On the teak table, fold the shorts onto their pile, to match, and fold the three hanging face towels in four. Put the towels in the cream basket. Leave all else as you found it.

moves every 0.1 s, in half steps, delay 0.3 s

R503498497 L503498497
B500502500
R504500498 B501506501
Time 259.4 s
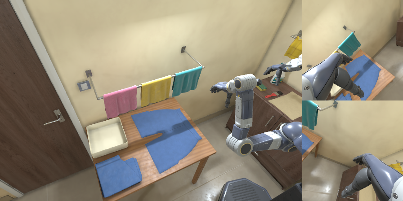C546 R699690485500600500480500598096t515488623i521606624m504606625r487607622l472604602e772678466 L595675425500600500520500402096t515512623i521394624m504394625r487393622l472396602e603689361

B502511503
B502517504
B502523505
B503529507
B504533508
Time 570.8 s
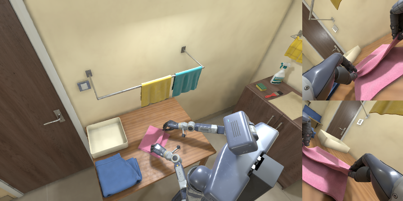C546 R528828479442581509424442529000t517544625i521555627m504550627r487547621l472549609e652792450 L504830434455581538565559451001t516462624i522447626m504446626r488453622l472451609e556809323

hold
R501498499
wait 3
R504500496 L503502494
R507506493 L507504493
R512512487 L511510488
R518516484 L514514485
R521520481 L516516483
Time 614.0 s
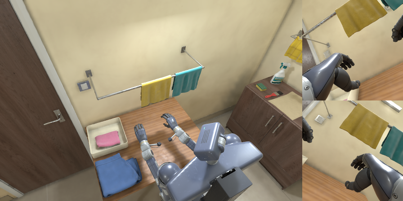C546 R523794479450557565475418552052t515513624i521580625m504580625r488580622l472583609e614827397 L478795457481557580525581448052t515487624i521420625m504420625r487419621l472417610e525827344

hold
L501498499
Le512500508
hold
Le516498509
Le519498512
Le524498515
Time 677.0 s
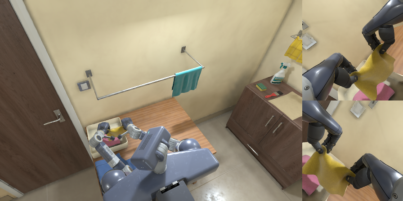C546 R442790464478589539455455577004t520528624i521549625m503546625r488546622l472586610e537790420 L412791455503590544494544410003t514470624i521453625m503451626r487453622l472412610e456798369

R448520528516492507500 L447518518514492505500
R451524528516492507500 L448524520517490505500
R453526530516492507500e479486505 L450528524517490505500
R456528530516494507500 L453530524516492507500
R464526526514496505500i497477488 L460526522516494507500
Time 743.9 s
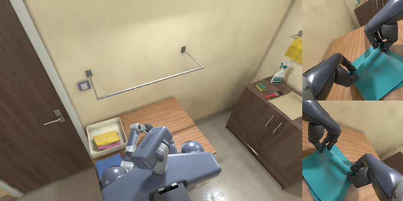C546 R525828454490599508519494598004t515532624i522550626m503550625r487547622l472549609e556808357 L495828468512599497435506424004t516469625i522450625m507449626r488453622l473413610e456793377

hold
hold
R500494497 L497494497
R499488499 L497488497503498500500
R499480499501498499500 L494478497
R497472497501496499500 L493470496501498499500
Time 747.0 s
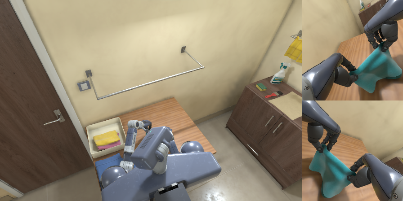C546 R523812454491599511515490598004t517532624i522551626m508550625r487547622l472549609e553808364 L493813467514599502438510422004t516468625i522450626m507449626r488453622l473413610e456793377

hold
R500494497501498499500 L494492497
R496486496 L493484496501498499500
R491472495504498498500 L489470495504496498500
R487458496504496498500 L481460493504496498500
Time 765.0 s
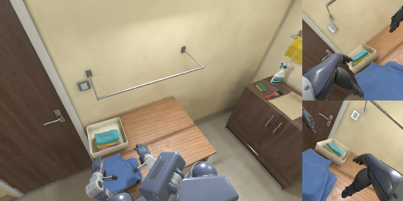C546 R477779393478595525460469586096t515488623i521604625m504607625r487607622l472604602e541804351 L422780374501594533523532408096t515512623i521396625m504394625r487393621l472396602e457807316

hold
hold
hold
hold
hold
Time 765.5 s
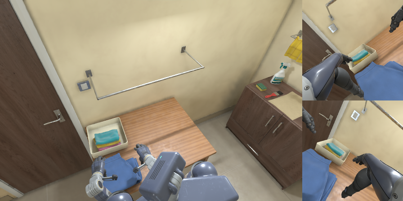C546 R477779393478594525460468586096t515488623i521604625m504607625r487607622l472604602e541804351 L423780373501594533523532408096t515512623i521396625m504394625r487393621l472396602e457807316

hold
hold
hold
hold
hold
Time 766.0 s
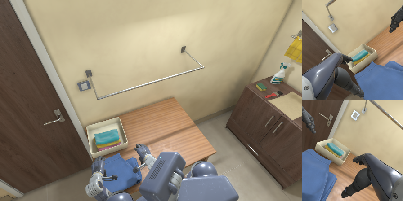C546 R477779393478594525460468586096t515488623i521604625m504607625r487607622l472604602e541804351 L423780373501594533523532408096t515512623i521396625m504394625r487393621l472396602e457807316

done
